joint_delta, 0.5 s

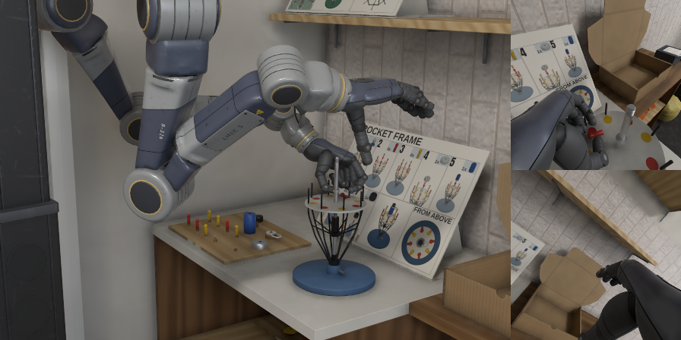R joints -74 14 135 137 45 -79 -46, 380 -359 377, 57 -9 -82, 81 -14 57, 96, tips 15 -12 123, 21 106 124, 4 106 125, -13 107 122, -28 104 102. L joints 3 40 -37 54 60 -52 -4, 567 -76 178, -27 -51 -82, -88 47 0, 9, tips 17 -30 107, 18 -64 108, 6 -44 75, -10 -40 66, -21 -39 59. Torso joints 715. Base. Camera -487 -1110 597, 60 76 -24, 78 -62 0

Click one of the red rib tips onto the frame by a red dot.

R500499499500499501501500 L494498504481508512483493t500496500i500507500m500501500r500500500l499500500 B500500500
